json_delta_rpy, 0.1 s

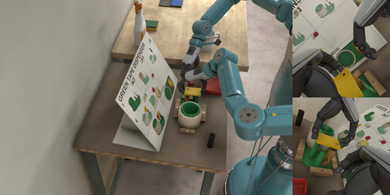R 471 -220 75, -6 24 -97, 68 72 14, 37, tips 15 21 124, 24 73 126, 6 73 125. L 479 -110 97, 0 0 -100, -98 20 0, 63, tips 16 -7 124, 21 -84 125, 4 -85 125. Base. Camera 653 776 989, 2 -69 -72, -100 0 -3

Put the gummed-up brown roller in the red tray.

{"right": {"position": {"x": 1.6, "y": 5.1, "z": 1.8}, "rotation": {"roll": 2.2, "pitch": 1.2, "yaw": -4.5}}, "left": {"position": {"x": 0.2, "y": 1.1, "z": 8.2}, "grip": 0.50}}
